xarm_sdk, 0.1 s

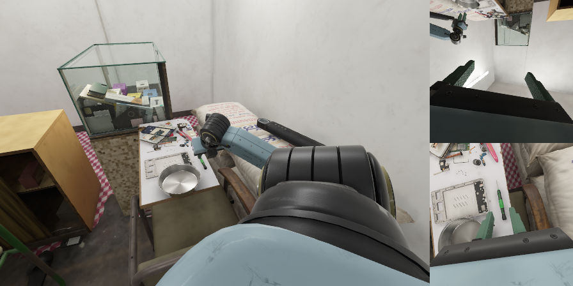R 340 -570 794, 40 -37 -84, -69 -72 0, 34. L 368 75 1046, 43 -90 -12, 89 39 23, 110. Camera 59 -79 1235, 36 -74 -57, -90 -44 0
right.set_servo_cartesian([340.3, -570.1, 793.7, -179.8, -33.0, -43.8])
right.set_gripper_position(261)
left.set_servo_cartesian([367.8, 74.5, 1045.7, 118.1, 74.8, 52.8])
left.set_gripper_position(850)

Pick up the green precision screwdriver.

right.set_servo_cartesian([349.4, -577.8, 771.7, -179.8, -33.0, -43.3])
right.set_gripper_position(235)
left.set_servo_cartesian([368.0, 74.5, 1045.7, 118.1, 74.8, 52.8])
